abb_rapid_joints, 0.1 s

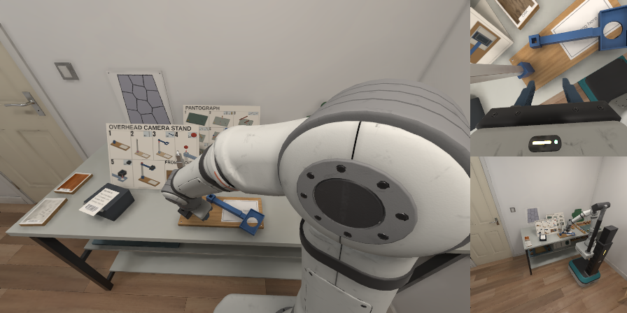R joints -52 6 128 -28 36 105, 367 291 108, 35 0 -94, -49 -85 -18, 56. Torso joints 367. Base. Head 2 38. Camera 10 153 632, 79 3 -62, 4 -100 0
MoveAbsJ [-51.8,6.4,128.3,-27.9,35.9,105.1], vmax, fine, tool0;
g_MoveTo 55.8;
Set_torso [367.4];
Set_base [0.0,0.0,0.0];
Set_head [2.0,38.0];

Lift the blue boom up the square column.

MoveAbsJ [-43.7,5.1,128.5,-8.9,34.1,96.9], vmax, fine, tool0;
g_MoveTo 59.8;
Set_head [2.1,38.0];
